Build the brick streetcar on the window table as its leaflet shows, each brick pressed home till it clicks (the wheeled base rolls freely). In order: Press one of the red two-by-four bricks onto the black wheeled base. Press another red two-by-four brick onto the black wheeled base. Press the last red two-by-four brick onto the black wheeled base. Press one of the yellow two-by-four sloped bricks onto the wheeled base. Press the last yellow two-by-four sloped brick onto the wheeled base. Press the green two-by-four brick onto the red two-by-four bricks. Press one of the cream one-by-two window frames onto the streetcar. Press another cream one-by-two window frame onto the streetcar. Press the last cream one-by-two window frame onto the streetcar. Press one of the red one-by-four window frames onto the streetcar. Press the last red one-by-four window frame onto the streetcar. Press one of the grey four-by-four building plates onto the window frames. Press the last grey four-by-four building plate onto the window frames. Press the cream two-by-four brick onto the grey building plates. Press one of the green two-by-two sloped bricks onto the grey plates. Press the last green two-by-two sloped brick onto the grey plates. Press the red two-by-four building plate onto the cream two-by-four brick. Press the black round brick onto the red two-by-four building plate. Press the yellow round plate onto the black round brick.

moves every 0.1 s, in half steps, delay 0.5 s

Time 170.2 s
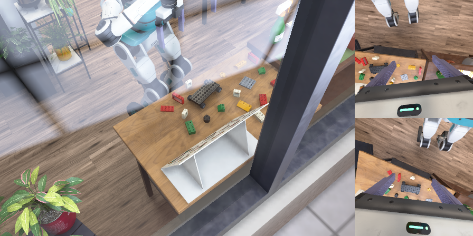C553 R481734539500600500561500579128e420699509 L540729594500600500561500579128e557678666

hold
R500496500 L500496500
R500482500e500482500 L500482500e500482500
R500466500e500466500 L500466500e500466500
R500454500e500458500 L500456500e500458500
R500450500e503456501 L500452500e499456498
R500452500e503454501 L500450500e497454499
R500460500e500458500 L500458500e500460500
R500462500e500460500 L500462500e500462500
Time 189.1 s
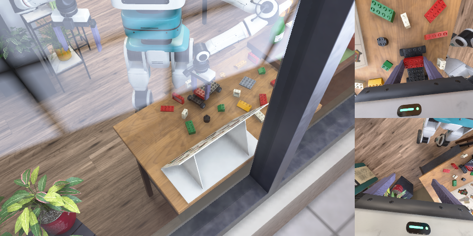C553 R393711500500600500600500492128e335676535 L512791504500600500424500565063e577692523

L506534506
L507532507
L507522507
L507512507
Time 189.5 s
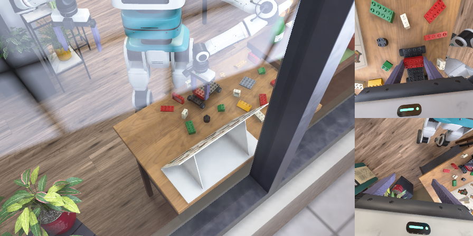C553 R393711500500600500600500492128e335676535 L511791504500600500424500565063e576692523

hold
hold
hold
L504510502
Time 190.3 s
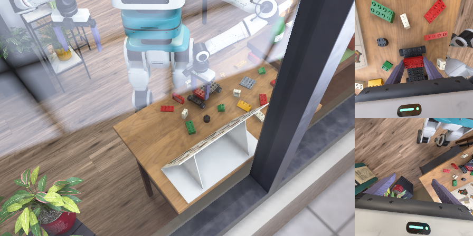C553 R393711500500600500600500492128e335676535 L511792504500600499424501565063e577692523

L498488501
hold
hold
hold
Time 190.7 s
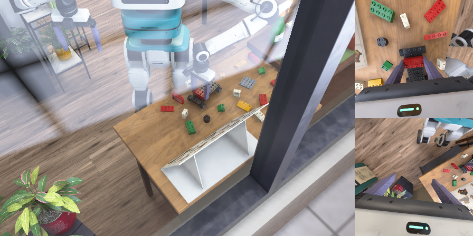C553 R393711500500600500600500492128e335676535 L512791504500600500424500565063e577691523

hold
hold
hold
L500506500
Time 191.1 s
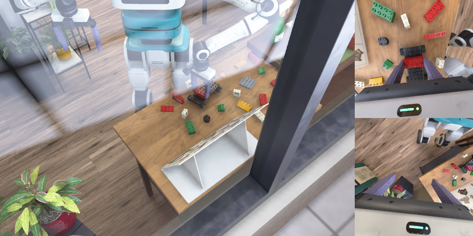C553 R393711500500600500600500492128e335676535 L512789505500600500424500565063e577691524

L500510500
L502510499
L500510500
hold
L498502504
L498504504
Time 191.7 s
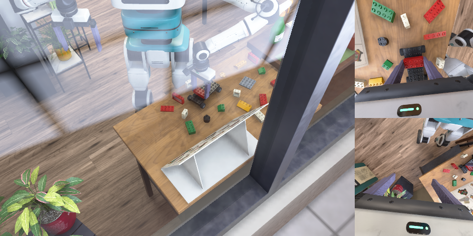C553 R393711500500600500600500492128e335676535 L512791505500600500424500565063e577691523

L499504503501500502500
L501510502
L500516500
L503522501
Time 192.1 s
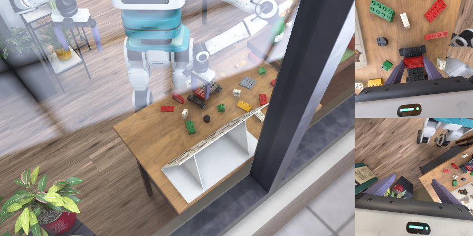C553 R393711500500600500600500492128e335676535 L512792505500600499424501565063e577692523

L504530502
hold
L506524506
L506514506
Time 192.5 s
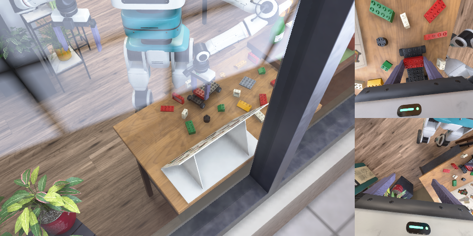C553 R393711500500600500600500492128e335676535 L511792504500600499424500565063e577692523

L506506506
L504504502
hold
hold
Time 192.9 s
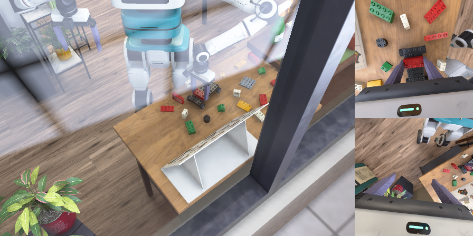C553 R393711500500600500600500492128e335676535 L511793504499600499424500565063e577692523

hold
L503502501502500499515
hold
L500500500
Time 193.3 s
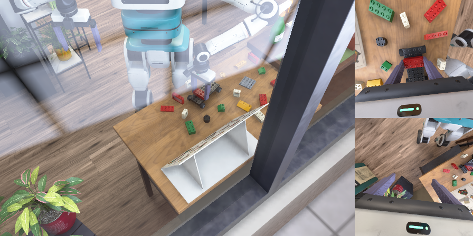C553 R393711500500600500600500492128e335676535 L512793505499600499424500565063e577693524

hold
hold
hold
hold
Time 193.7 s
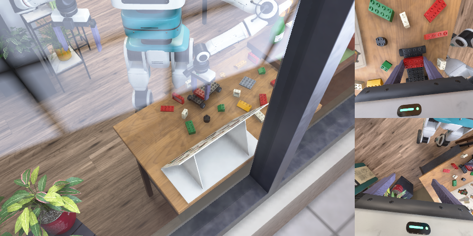C553 R393711500500600500600500492128e335676535 L512793505500600499424500565063e577692524

hold
L502458499e507476507
L502424499
L500446500
L501484502
L500500500
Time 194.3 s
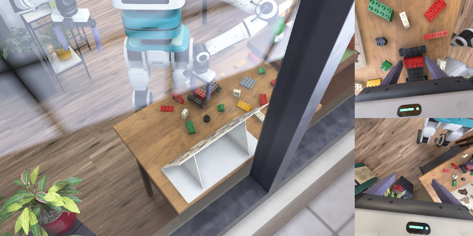C553 R393711500500600500600500492128e335676535 L512793505500600500424500565078e577692523

L500500500
hold
hold
B500500502
